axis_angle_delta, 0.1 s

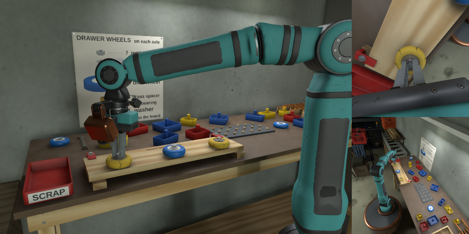R 436 415 80, 0 0 -100, -80 -60 0, 12. Base. Camera -185 670 345, 78 -58 -24, -59 -80 1

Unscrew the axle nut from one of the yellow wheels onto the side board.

position: 0.0 0.0 0.0; rotation: 0.00 0.00 1.00 33.0; gripper: 0.0
base: 0.0 0.0 0.0
